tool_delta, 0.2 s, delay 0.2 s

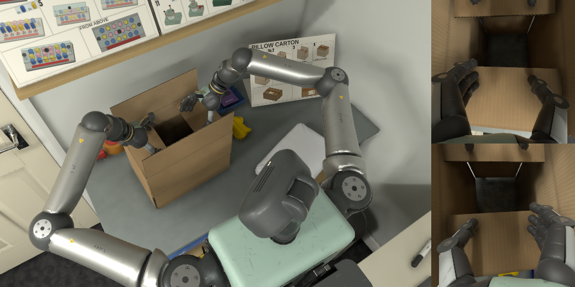R -72 977 761, -52 83 -20, -53 -13 83, 91, tips 0 -56 145, 23 53 147, 0 53 147, -23 53 147. L -210 979 669, 41 83 38, 52 13 -85, 89, tips 0 54 145, 23 -53 147, 0 -53 147, -23 -53 146. Camera 1258, 0 83 56, 100 -1 0

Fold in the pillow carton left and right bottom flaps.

R497500505499498499498t500502500i500499500m500500500r500500500 L498501506501498501499t500500500i500499500m500500500r500500500
